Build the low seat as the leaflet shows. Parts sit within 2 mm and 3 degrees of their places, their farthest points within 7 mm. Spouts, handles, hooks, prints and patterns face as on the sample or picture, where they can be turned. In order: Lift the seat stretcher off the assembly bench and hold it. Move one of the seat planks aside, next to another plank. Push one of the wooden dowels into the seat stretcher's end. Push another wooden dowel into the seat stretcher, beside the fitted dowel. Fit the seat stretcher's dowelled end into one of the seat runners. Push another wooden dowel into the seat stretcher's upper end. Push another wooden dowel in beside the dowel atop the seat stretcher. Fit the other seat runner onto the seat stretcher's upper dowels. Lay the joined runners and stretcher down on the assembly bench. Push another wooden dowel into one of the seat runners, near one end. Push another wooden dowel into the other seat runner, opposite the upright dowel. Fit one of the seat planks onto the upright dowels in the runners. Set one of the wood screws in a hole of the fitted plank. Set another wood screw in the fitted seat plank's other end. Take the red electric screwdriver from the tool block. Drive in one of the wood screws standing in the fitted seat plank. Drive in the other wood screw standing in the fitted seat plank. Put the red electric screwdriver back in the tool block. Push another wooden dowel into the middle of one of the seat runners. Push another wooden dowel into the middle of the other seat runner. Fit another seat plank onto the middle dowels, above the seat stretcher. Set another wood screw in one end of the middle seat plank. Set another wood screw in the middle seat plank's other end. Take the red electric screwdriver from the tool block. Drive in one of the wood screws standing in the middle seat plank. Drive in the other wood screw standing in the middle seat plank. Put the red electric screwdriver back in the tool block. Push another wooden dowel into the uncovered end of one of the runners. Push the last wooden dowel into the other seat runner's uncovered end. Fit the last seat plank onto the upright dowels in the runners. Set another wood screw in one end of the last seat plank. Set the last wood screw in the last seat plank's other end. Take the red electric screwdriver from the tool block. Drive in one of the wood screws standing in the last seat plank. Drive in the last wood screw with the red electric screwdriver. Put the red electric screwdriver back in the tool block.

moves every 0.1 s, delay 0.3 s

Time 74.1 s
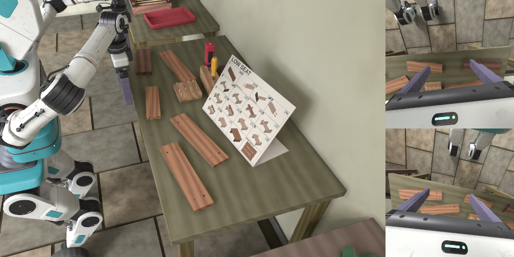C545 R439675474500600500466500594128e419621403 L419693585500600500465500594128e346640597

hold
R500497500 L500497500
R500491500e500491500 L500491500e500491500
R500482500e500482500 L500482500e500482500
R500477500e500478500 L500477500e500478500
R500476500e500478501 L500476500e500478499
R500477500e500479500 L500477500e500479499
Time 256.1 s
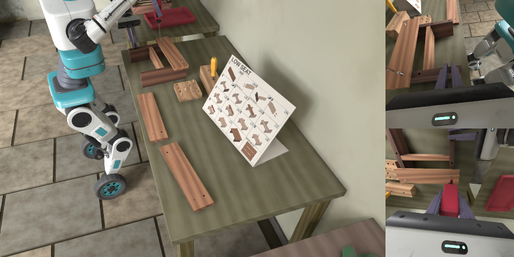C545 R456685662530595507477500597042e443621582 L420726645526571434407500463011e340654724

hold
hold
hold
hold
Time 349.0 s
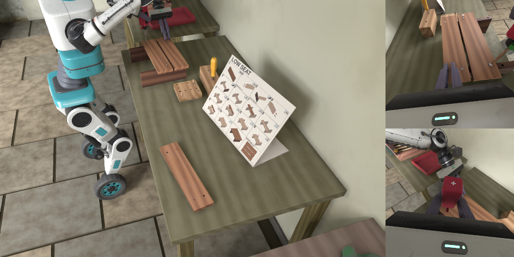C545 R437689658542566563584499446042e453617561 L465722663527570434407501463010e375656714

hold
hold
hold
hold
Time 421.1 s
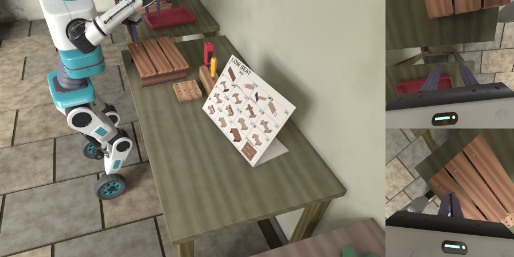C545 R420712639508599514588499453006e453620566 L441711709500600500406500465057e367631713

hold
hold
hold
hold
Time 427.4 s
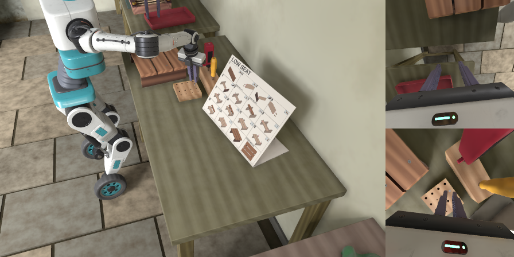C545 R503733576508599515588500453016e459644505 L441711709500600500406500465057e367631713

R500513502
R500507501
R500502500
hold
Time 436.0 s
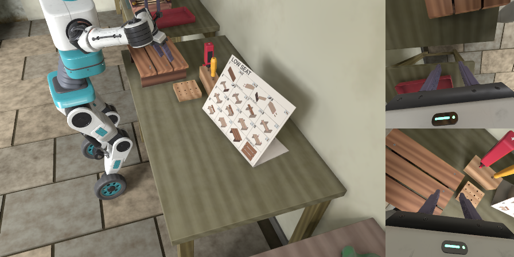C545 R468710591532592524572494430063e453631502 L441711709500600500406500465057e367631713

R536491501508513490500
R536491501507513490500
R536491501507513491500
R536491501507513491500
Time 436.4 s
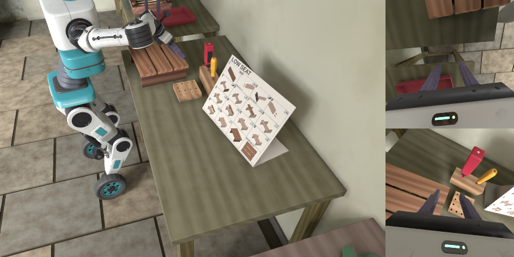C545 R487706592551582526553494415063e454632502 L441711709500600500406500465057e367631713

R534491501507512491500
R526493500505509493500e504499510
R516496500503506495500e503498508
R507497500
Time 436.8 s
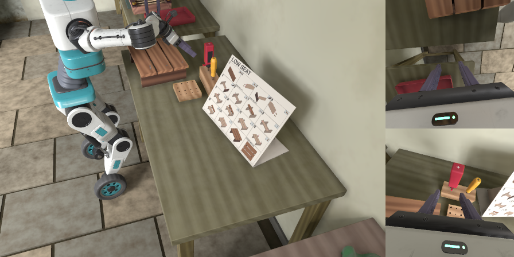C545 R503702593567571522534497406063e456634505 L441711709500600500406500465057e367631713

R502500500500501499500
R500500500
hold
hold
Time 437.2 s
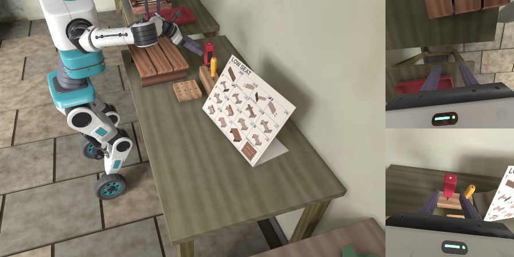C545 R511700593574564519525500403063e458634508 L441711709500600500406500465057e367631713

hold
hold
R506505501
R513511503
R519518505500499500500
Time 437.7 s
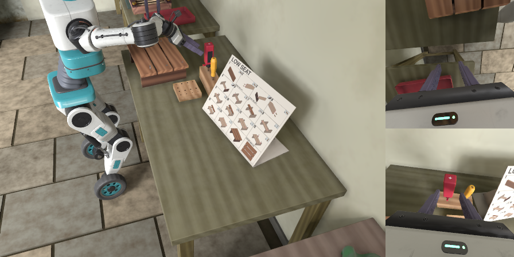C545 R511700593575564518524500403063e458634509 L441711709500600500406500465057e367631713

R523521505500498500500
R521519505
R517515504
R515513504e504504509
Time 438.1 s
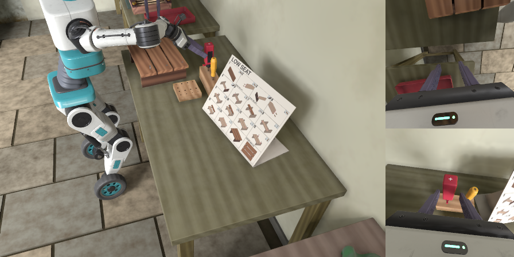C545 R517705594574564519525500403063e459637511 L441711709500600500406500465057e367631713

R514512504
R509507503
hold
hold
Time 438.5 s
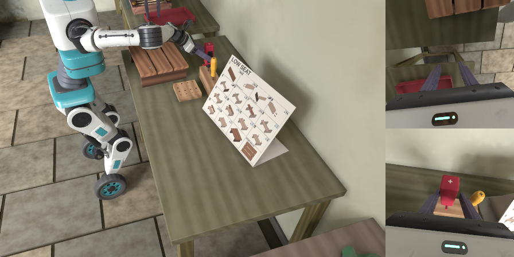C545 R525712596574564520526500403063e461640514 L441711709500600500406500465057e367631713

R499500500500500500464
R500500500
hold
hold
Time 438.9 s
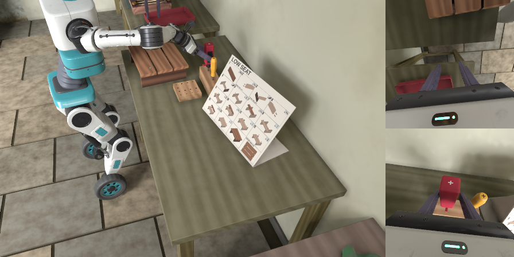C545 R526714597574564520526500403063e462641516 L441711709500600500406500465057e367631713

hold
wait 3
R500494500 L503501492497500499460
R500486500 L507503482492500497460
R500476500 L511505473487500495460
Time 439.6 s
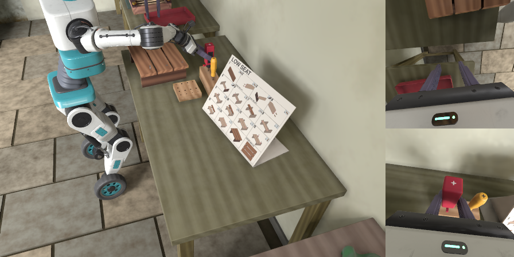C545 R526713597574564520526500403042e462641516 L441711709500600500406500465057e367631713

R499471500 L514506466484500494500
R500469500e495485496 L515506462483499493472
R500470500e494484495 L515505462483499493500
R498470501e495488496 L515505462483500493500
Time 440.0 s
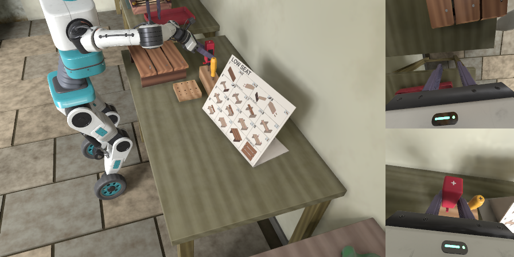C545 R526708597574564520526500403042e461639514 L444712702504599489406500465038e367633714

R493473504500498500500e495489496 L515505462482500493500
R478478513500491500500e493489491 L515504462482500493500
R462483521501484500500e492493488 L515504463483500493500
R454486524501482499500e493496489 L515504463483500493500
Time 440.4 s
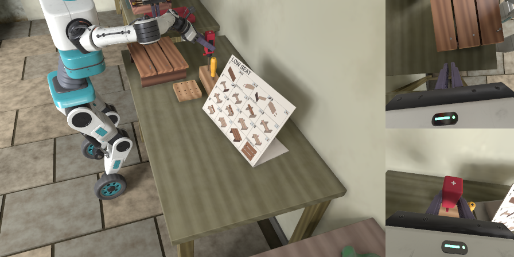C545 R526696597574564520526500403042e459633513 L451715685514593465407500464009e368640716

R453486526500481499500e494495491 L514504466483499493500
R453488526500481500500e495495494 L510508476489499496500
R452490526500481501500e496495496 L505511487496500498500
R452492525500481500500e497495499 L503512492499500499500
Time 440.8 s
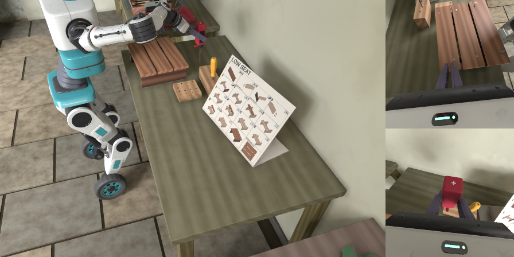C545 R512688605569564534544500410042e456630508 L457716669522578442407500464009e369650717

R451494525500481500500e498495501 L501512494
R451496526500481500500e500496504 L500508497
R451498525500481500500e501496506 L500503499
R452499524501481500500e501495508 L500502500
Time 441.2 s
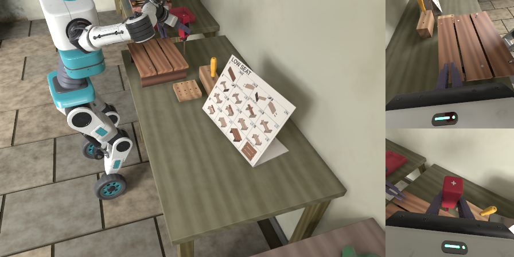C545 R491683616556564552568500427042e454627506 L461721661526571434407500464009e371655716

R452498524501481501500
R451499524500481501500
R451499523500481500500
R451499523500481500500e503492519
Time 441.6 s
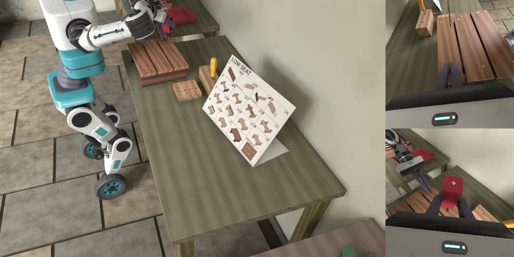C545 R469682627539564566586500449042e455625509 L461722661526571434407500464009e371656716

R451499523500481500500e502490522
R451498522501481500500e502492524
R451498522501481500500e502493526
R451498522500481500500e502493530
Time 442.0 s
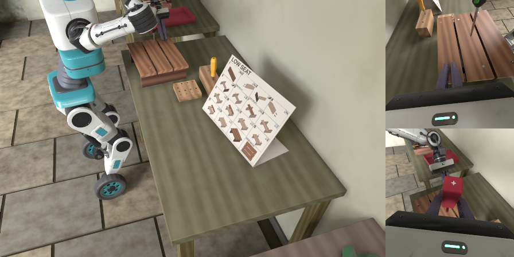C545 R450682636521564574596500473042e456623517 L461722661526571434407500464009e371656716

R453499520500482501500e500494530
R465499515500487501500
R479499509501492500500
R491499504501496500500
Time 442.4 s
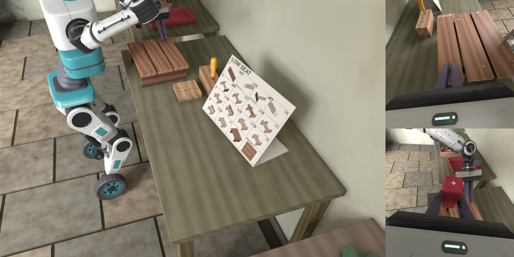C545 R428682646499564577600499501042e457619529 L461722661526571434407500464009e371656716

hold
hold
hold
hold
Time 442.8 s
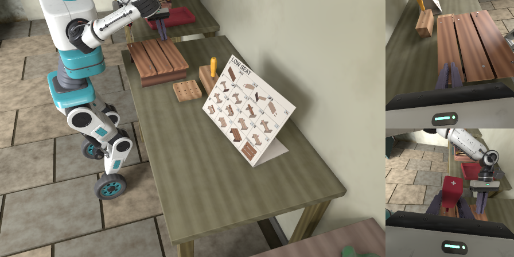C545 R414682652485564575598500519042e457618536 L461722661526571434407500464009e371656716

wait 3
L500505500
L500508500
L500509500
hold
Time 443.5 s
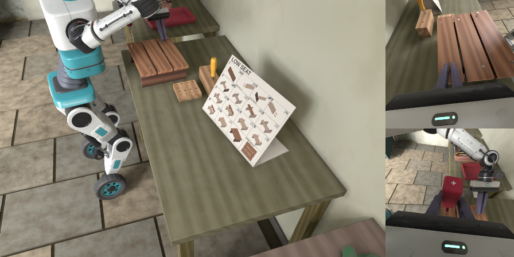C545 R415682652485564576598500519042e457618536 L461722661526571434407500464009e371656716

R502500500
hold
hold
hold
hold
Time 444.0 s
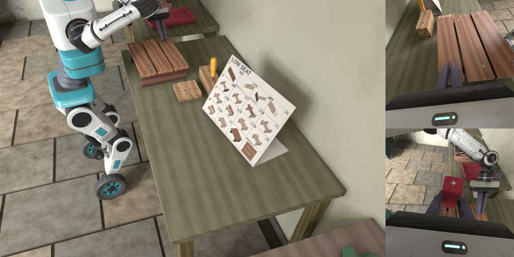C545 R414682652485564576598500519042e457618536 L461722661526570434407500464009e371657716

R498504497
R496509495
R498510496
R500509499
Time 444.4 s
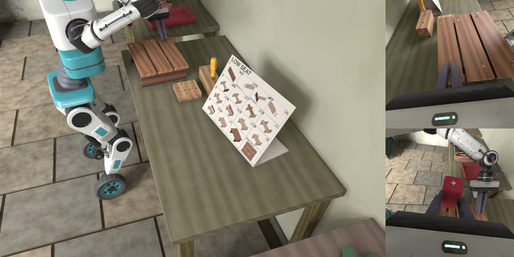C545 R415682652485564576598500519042e457618536 L461722661526570434407500464009e371657716

R501507500
R501507501
R501509502
R500512503e503506507
